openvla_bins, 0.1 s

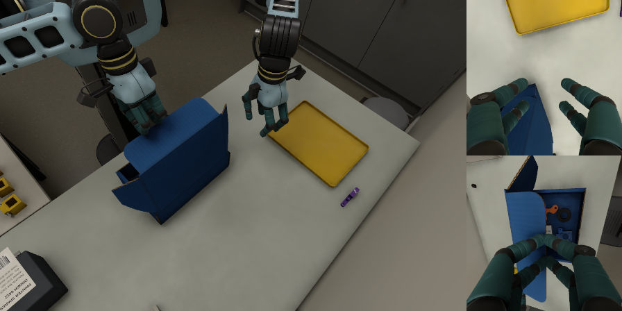R -171 -64 592, 13 65 74, -70 -47 54, 0, tips 19 -5 130, 19 5 130, -19 7 131, -19 -1 129. L 71 -83 697, -6 59 80, 51 71 -49, 44, tips 19 30 131, 19 -30 131, -19 -30 131, -19 30 131. Base. Camera 739, 6 -51 -86

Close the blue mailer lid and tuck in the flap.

128 132 134 128 128 128 0 128 128 128 128 128 128 128 128 128 128 128 128 128 128 128 128 128 128 100 128 128 128 128 128 128 128 128 128 128 128 128 128 128 128
